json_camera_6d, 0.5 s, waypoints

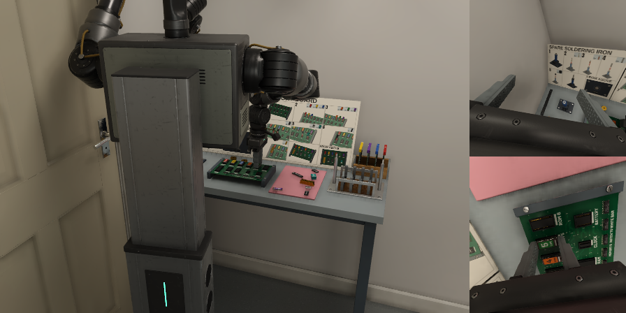R 95 27 1749, 1 92 39, -36 37 -86, 35. L -190 -407 1618, -16 25 96, 91 42 4, 110. Base. Camera 749, -1 -92 -39
{"right": {"position": [0.095, 0.027, 1.749], "rotation": [0.932, 0.136, -0.335, -0.361, 0.366, -0.858], "gripper": 0.035}, "left": {"position": [-0.190, -0.407, 1.618], "rotation": [0.387, -0.875, 0.293, 0.908, 0.416, 0.044], "gripper": 0.110}, "base": [0.000, 0.000, 0.000]}

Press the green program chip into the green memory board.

{"right": {"position": [0.096, 0.039, 1.754], "rotation": [0.933, 0.135, -0.335, -0.361, 0.366, -0.858], "gripper": 0.025}, "left": {"position": [-0.190, -0.407, 1.618], "rotation": [0.386, -0.874, 0.294, 0.908, 0.416, 0.045], "gripper": 0.110}, "base": [0.000, 0.000, 0.000]}
